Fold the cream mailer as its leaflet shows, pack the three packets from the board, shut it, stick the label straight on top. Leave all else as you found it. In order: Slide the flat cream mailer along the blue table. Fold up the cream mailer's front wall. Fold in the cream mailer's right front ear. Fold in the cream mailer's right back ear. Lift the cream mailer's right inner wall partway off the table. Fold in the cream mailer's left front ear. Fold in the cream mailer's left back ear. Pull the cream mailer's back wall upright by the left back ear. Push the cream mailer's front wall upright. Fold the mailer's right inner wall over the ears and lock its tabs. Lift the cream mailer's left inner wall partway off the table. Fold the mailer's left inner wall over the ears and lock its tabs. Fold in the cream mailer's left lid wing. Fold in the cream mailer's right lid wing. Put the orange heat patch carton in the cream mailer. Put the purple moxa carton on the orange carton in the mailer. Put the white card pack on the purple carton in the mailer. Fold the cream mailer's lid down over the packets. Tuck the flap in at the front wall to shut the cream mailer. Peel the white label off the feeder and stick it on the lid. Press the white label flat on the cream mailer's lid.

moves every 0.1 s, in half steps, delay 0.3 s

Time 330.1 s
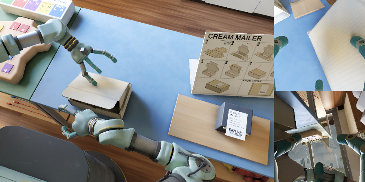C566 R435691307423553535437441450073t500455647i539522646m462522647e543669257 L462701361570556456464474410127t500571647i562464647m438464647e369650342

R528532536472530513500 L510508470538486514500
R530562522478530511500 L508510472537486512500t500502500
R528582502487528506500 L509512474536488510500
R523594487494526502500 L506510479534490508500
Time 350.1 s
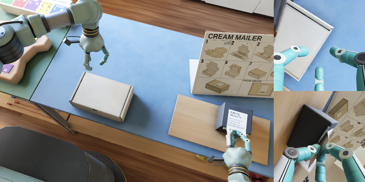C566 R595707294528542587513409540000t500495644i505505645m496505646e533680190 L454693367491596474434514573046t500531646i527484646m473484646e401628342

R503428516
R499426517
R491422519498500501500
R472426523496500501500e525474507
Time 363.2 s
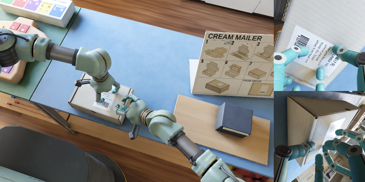C566 R485707325440562551453421540021t500484645i517510646m483510646e558650239 L465709338500600498436501577051t500536648i527484647m470485648e397633343

Rt500491504 Lt500497499
Rt500490504
Rt500490504 Lm501498500
Rt500489504 L494500495t500498500
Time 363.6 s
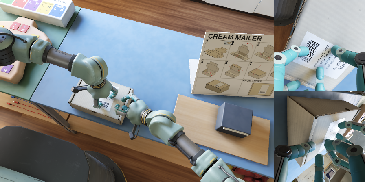C566 R485707325440562551453421540021t500484645i517510646m483510646e558650239 L464709334500600501436500577047t500533647i527484647m472485647e396633343

L492500486498500501500
Rt500488504 L488500474494500502500
L486500469485500505500t500499499
Rt500487504 L486498467476500509500t500500499
L484498467474500510500
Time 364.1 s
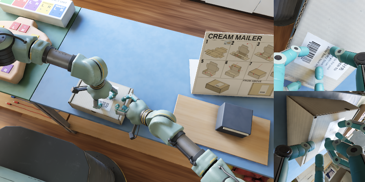C566 R484707325440561551453421540022t500483646i517510646m483510646e558650239 L464709333500600500436500577045t500531647i527484647m474484647e396633343

Rt500486504 L485498465476500509500t500501500m500499500
L484498461480500508500m499500500
L484500461483500507500
Rt500486504 L487500471
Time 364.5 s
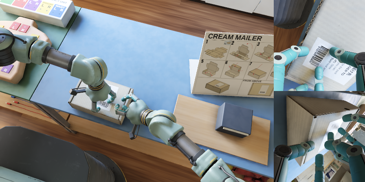C566 R484706325440561551453421540022t500482646i517510646m483510646e558650239 L462709328497600491436505577045t500530646i527484647m474484647e396633343

Lt500501501
Rt500485504
hold
hold
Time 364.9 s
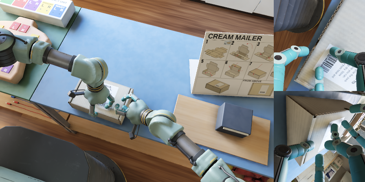C566 R484706325440561551453421539023t500481646i517510646m483510646e558650239 L460709322493598482436510576045t500530646i527484647m474485646e396633343

hold
R497492497t500485505 L494482500
R500474494498500499500 L489464503499498498500
R512460484494504494500t500485504 L467446516505492494500
R527450471488506487500 L442436530512488490500
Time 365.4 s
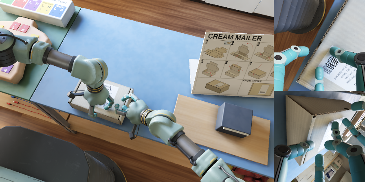C566 R484706325440561551453421539023t500481646i517510646m483510646e558650239 L460709322493598481436510576045t500531647i527484647m473484646e396633343

R542442458481510479500t500495501 L415434543517482487500
R551438449475510474500t500509498 L394436551518478484500
R558440445472512471500t500513496 L382440553513474481500
R564442443472512469500 L375446550506474477500
